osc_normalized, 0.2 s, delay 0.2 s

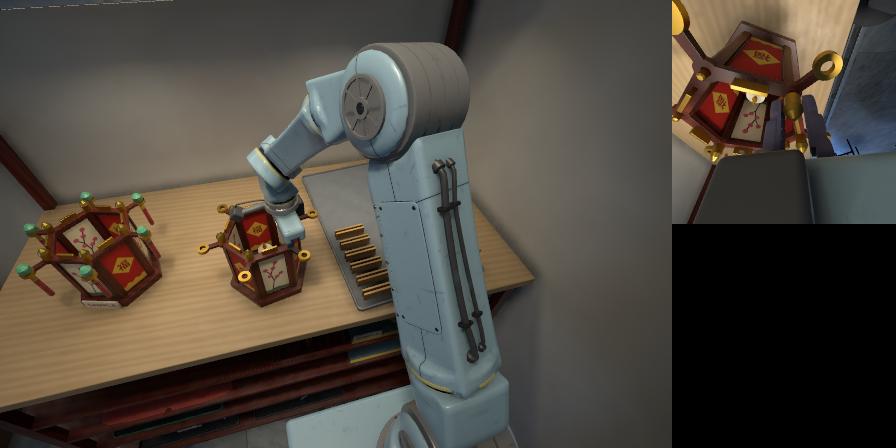R 517 147 209, 0 0 -100, -98 -18 0, 19. Base. Camera 18 164 748, 67 -18 -72, -25 -97 0

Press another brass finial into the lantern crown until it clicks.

[0.000, 0.002, -0.052, 0.000, 0.000, 0.000, 1.00, 0.000, 0.000, 0.000]
